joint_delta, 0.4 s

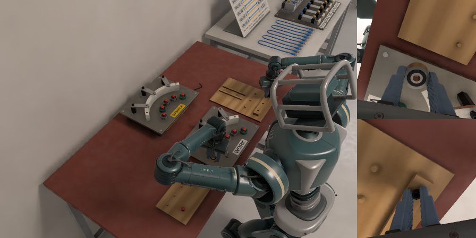R joints 113 75 -122 110 -88 79 -112, 400 -383 29, 0 0 -100, -58 -82 0, 12. L joints 107 46 -106 133 -83 80 17, 315 146 69, 0 1 -100, 93 37 0, 33. Torso joints 381. Base. Camera -215 813 1239, 51 -45 -74, -69 -72 -3

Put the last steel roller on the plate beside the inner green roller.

R500500500501500499501488 L480331530449507478618467 B500500500
